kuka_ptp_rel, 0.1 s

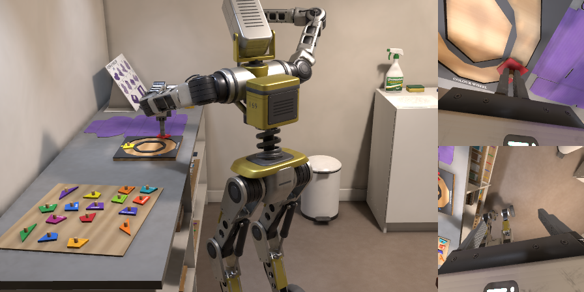R joints -30 133 49 103 -52 91 -138, 394 -249 355, 0 0 -100, 0 -100 0, 110. L joints 69 16 -70 57 -114 90 97, 566 130 56, 0 0 -100, 87 -49 0, 11. Torso joints 415. Base. Camera -1405 1116 794, 78 -51 -35, -56 -83 -3

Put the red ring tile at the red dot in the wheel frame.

L: PTP_REL {A1 -0.08, A2 -0.01, A3 -0.03, A4 0.12, A5 -0.04, A6 -0.04, A7 0.13}
L: GRIP(0.0)
